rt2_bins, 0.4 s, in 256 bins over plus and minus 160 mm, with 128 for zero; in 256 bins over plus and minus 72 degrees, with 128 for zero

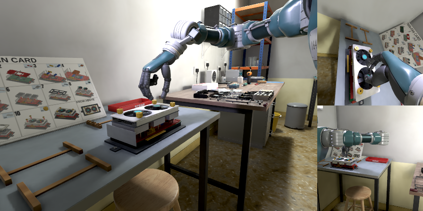R 471 -56 127, 0 0 -100, 69 73 0, 27, tips 15 26 124, 24 68 126, 6 68 125, -10 40 66, -22 39 60. Base. Camera 206 418 213, 47 -86 -22, -88 -48 -3

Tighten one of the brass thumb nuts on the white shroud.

0 115 111 126 128 128 156 181 128 128 128 128 128 128 128 128 128 128 128 128 128 128 128 128 128 128
